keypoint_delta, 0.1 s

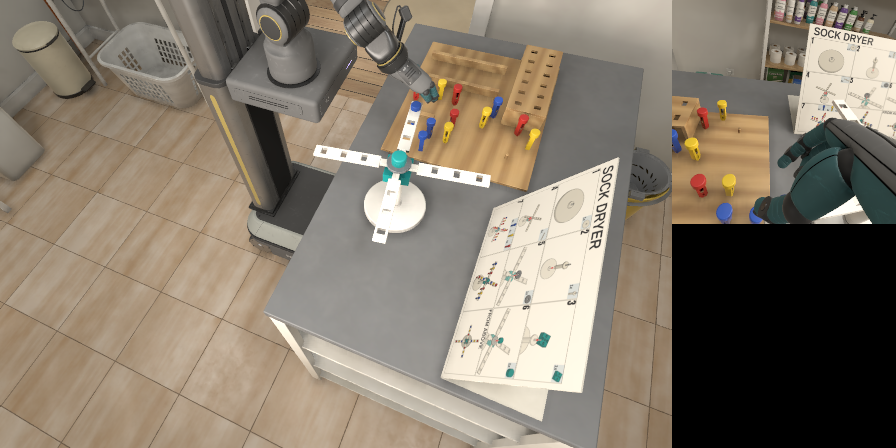R 149 655 700, 30 86 41, 61 15 -78, 22, tips 12 15 105, 13 63 105, 5 37 62. Base. Camera 1717, -6 87 49, 100 7 0

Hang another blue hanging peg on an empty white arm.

R523492517466520475468521465t500500500i500500500m500500500 B500500500
